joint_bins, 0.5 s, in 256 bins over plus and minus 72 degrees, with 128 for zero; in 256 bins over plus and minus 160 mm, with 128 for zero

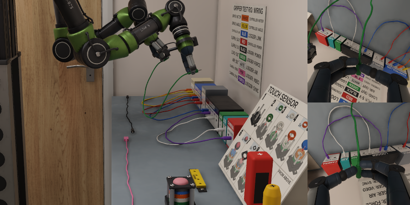R joints -24 19 99 -40 -111 -77, 592 -68 244, 32 13 -94, -2 99 13, 4, tips 0 -11 126, 12 10 129, -12 10 129. L joints -20 0 126 -35 -111 -61, 510 127 265, 56 -19 -81, -16 93 -33, 2, tips 0 10 126, 12 -9 130, -12 -10 130. Torso joints 795. Base. Camera 293 -1671 527, 9 97 -23, 100 -9 1

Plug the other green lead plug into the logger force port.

128 127 127 128 129 129 0 128 128 128 128 128 128 128 128 128 128 127 127 128 129 129 0 128 128 128 128 128 128 128 128 128 92 128 128 128
